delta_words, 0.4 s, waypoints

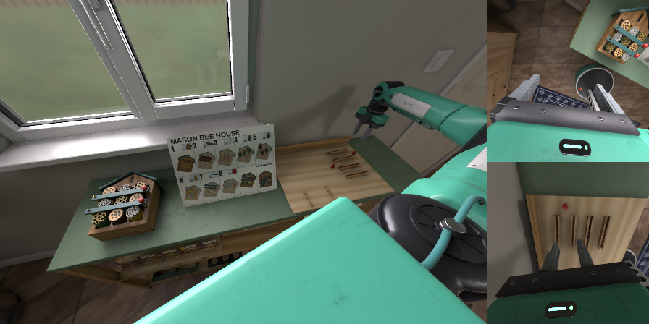R 558 489 620, 0 100 -1, 41 -1 -91, 34. L -654 209 65, 0 100 0, 88 0 48, 110. Base. Head -28 48. Camera 652, 0 74 67, 100 0 0

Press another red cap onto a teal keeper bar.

R right 53 down 80 away 20 cw 1 L left 1 tipaway 0 B500499500 E504500
